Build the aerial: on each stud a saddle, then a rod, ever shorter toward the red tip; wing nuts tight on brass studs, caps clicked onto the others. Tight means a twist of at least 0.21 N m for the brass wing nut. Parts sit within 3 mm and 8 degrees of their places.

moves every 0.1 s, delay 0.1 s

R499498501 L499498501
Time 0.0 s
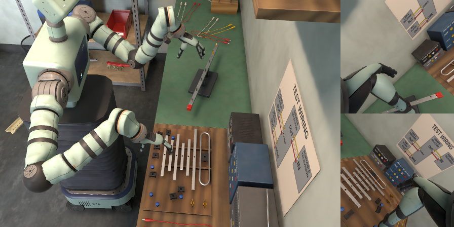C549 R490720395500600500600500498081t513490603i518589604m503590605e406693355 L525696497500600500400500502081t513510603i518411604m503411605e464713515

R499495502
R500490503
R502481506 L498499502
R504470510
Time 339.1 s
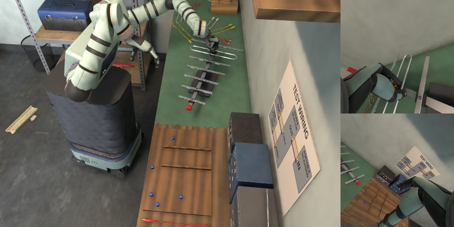C549 R480674462500600500595500469081t513490603i518589604m503590605e420684437 L562750578500600500421500439008t512476605i513446605m505463563e504703629

L501499512500482500500
L501498512500482499500
L502498512501483499500
L502498512501482500500
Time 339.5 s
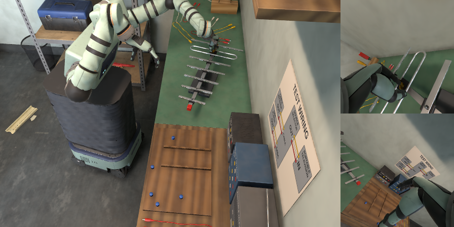C549 R480674462500600500595500469081t513490603i518589604m503590605e420684437 L563750583500600500440500420008t512476605i513446605m505463563e505700626

L502498512500482500500
L502499512500483500500
L502499511500483500500
L501500509500486500500
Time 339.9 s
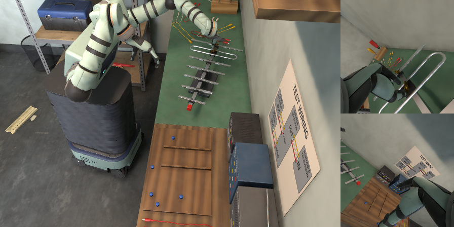C549 R480674462500600500595500469081t513490603i518589604m503590605e420684437 L565750588500600500464500407008t512476605i513446605m505463563e505699622

L500500507500490500500e501498489
L499502504500495500500e501497490
L499504502e501500494
hold
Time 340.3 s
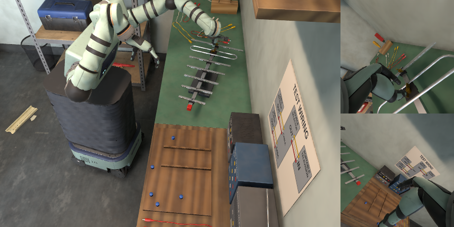C549 R480674462500600500595500469081t513490603i518589604m503590605e420684437 L565752591500600500476500403008t512476605i513446605m505463563e505697618

hold
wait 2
L499499500
L499499499
hold
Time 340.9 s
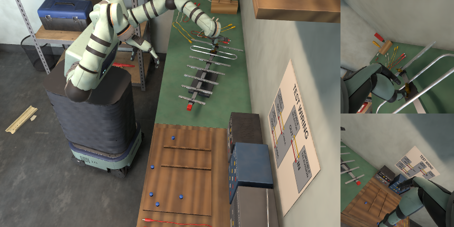C549 R480674462500600500595500469081t513490603i518589604m503590605e420684437 L565752591500600500476500403008t512476605i513446605m505463563e505697618

hold
hold
L499502501500503499500
L499506501500506499500
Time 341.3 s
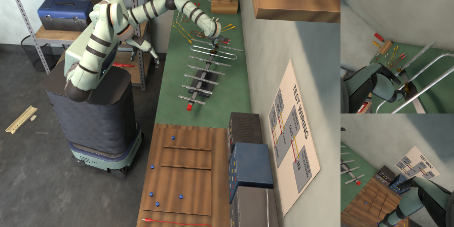C549 R480674462500600500595500469081t513490603i518589604m503590605e420684437 L565753590500600500475500403008t512476605i513446605m505463563e505697618

L499509500500507500500
L498508500500510500500
L498504501500520500500
L499500501500530500500
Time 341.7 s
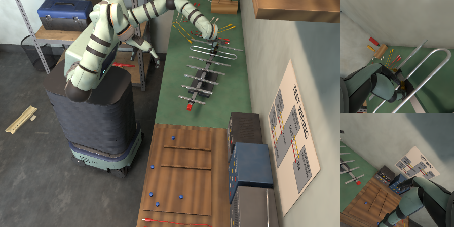C549 R480674462500600500595500469081t513490603i518589604m503590605e420684437 L565756590500600501461501408008t512476605i513446605m505463563e505699621

L499498501499534500500
L499498501500533500500
L499498501500520500500
L499499500500507500500i500501500
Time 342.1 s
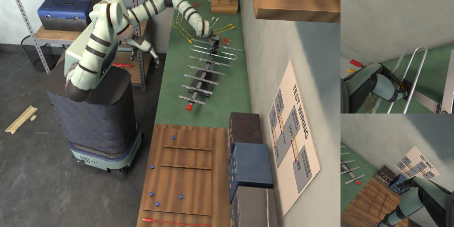C549 R480674462500600500595500469081t513490603i518589604m503590605e420684437 L565757590501600501423501436009t515476605i513445605m505463563e502702634

L499499500t497499499
hold
L499498500499502500500t496498499
L499498500499513500500
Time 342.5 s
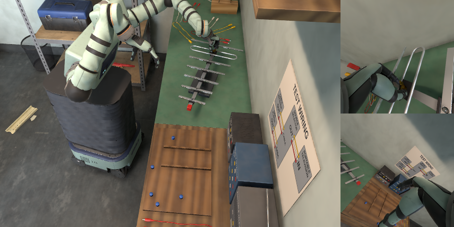C549 R480674462500600500595500469081t513490603i518589604m503590605e420684437 L565757590500600501421501438009t515476604i513445605m505463563e502703636

L499499501500524500500t496498500
L499499501500529500500
L499498501500528500500t496498500
L499498501500517500500i501502500
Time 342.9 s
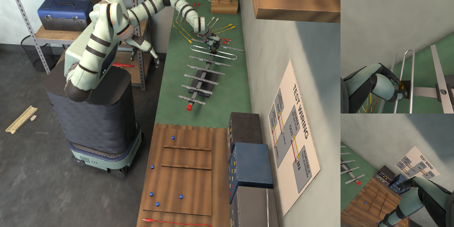C549 R480674462500600500595500469081t513490603i518589604m503590605e420684437 L565757590500600500404500473009t514476605i512445605m505463563e498706645

L499499501500506500500t495498499
hold
Lt494498499
Li501503499
hold
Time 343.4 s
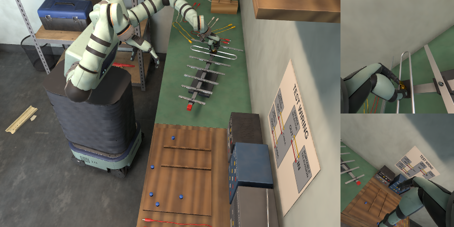C549 R480674462500600500595500469081t513490603i518589604m503590605e420684437 L565757590500600500402500478009t514476605i513445606m505463563e498706646

L499498500500507500500t493498499
L499498500500519500500
L499499501500528500500
L499498501500530500500
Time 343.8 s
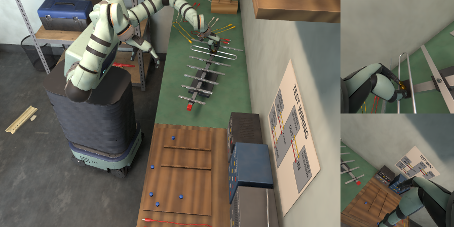C549 R480674462500600500595500469081t513490603i518589604m503590605e420684437 L565757590500600500400500491009t513476605i513445605m505463563e496707648

L499498501500524499500
Li501504500
L499498500499503500500t492497499
hold
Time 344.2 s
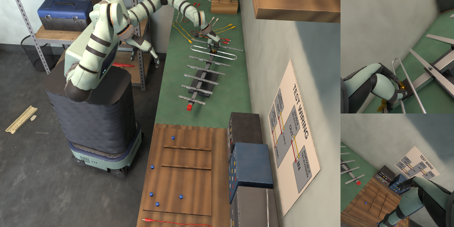C549 R480674462500600500595500469081t513490603i518589604m503590605e420684437 L565757590501600501403501523009t515476605i512445606m505463563e494709653

L499499500500501500500t491497499
L499499500500508500500i501504499
L499499500500520500500t490497498
L499499501500528500500i501505498
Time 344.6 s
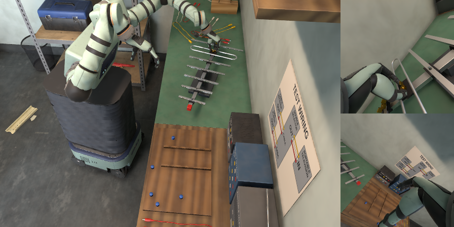C549 R480674462500600500595500469081t513490603i518589604m503590605e420684437 L565757590501600500404501527009t514476605i512445606m505463563e493709653

L499499501500530500500e501504502
L499498500500524500500
L499498500500512499500t489497498
Li501506499
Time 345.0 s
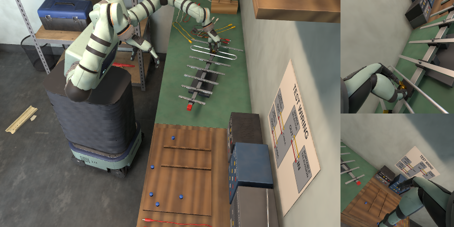C549 R480674462500600500595500469081t513490603i518589604m503590605e420684437 L565757590500600500421500562009t515476604i512445605m505463563e493711655

Lt487496498
Lt495496499
L499498500500511501500t498491498i502510497m500500498
L499499500501530501500t498489497i502512496m500500497
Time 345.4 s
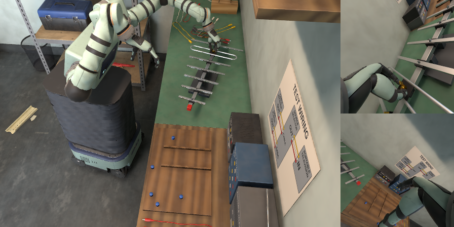C549 R480674462500600500595500469081t513490603i518589604m503590605e420684437 L566757590500600500426500568008t517475604i512445606m505463562e493711655

L498498499500532500500t496491498i502510497
L497498498499518499500t493494498i501508498m500500497
Lt492497499
L496498498t491499500i501506499m500500497
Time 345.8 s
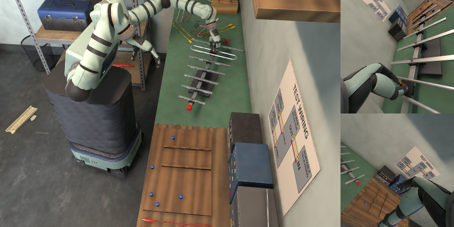C549 R480674462500600500595500469081t513490603i518589604m503590605e420684437 L566757591501600499449501586004t522470603i512445605m505463559e495714653

Lt491501501i501506499
L498497500500500500500i501506499
hold
hold
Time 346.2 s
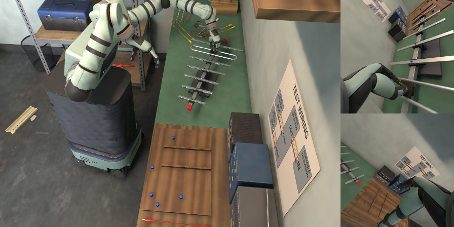C549 R480674462500600500595500469081t513490603i518589604m503590605e419684437 L566757590501600499448501586003t521470604i512446606m506463557e495714653

Lt492500500i501506499m500500501
L499498500500500500500
Lt492501500i501505498
L498498500t492499500i501507498
hold
Lt494500500
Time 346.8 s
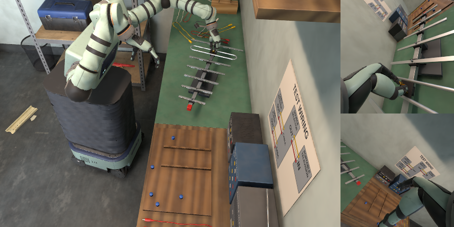C549 R480674462500600500595500469081t513490603i518589604m503590605e420684437 L566757590500600500448501585004t522470604i512445606m506463557e495714653

L497498500500502500500t493504501i501503499m500500501
L497498500t492510501i500496500m500501503
Lt492514501i500492500m500500505
Lt491515501i500491500
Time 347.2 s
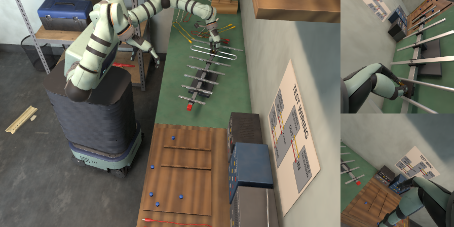C549 R480674462500600500595500469081t513490603i518589604m503590605e420684437 L566757590500600499449501586005t520472604i512444605m506464559e495714653

L498499500501501500500t490515501i501492500
Lt490514500i500498500
Lt492508499
Lt500499500
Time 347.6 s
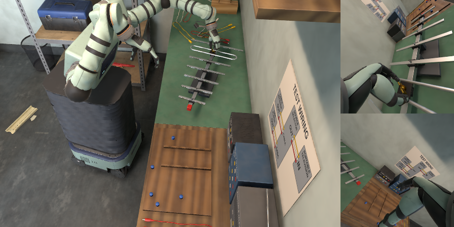C549 R480674462500600500595500469081t513490603i518589604m503590605e420684437 L565757590500600500449500586025t510487604i513437606m506463562e495714653

hold
L498497500t503496501
Lt502497500
L499496500
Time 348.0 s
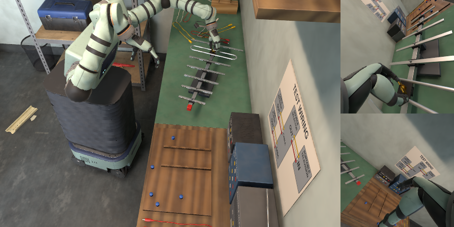C549 R480674462500600500595500469081t513490603i518589604m503590605e420684437 L565757590500600500449500586023t512485605i513437606m506463562e495714653

L498494500500499500500
L496491498500497499500
L491490496500494499500
L486491494500490500500
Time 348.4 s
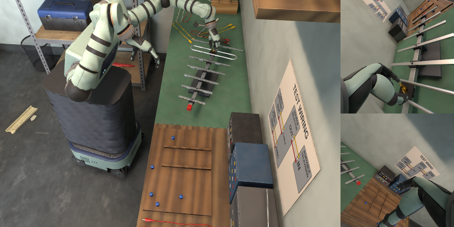C549 R480674462500600500595500469081t513490603i518589604m503590605e420684437 L565754590501600500446500584021t512484604i513437606m506463562e495713653

L483494492500486500500
L480497491500484500500t500497500i500504500
L479498490500483500500i501505499
L479499490500483501500t501485497i502516496m500500498
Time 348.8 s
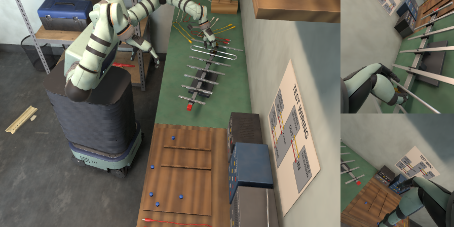C549 R480674462500600500595500469081t513490603i518589604m503590605e420684437 L557753586501600501429500571019t512482604i513439606m506463562e491710657

L479498490500483501500t500499500i500501500m499500500
L479498490500483500500t501490498i501510498m500500499
L479498490499483500500t500505501i499494501m500500501
L479498490499482501500t500504501i499495501
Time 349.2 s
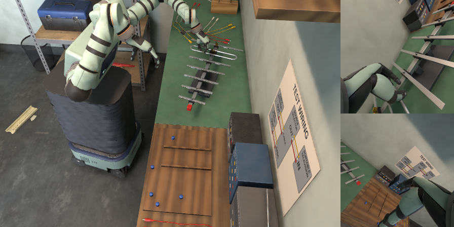C549 R480674462500600500595500469081t513490603i518589604m503590605e420684437 L548753582501600501413500550005t513474603i514449604m505463562e489707658

L479499491500482501500
L479499490500483500500
L480499490500483500500
L479499490500483501500
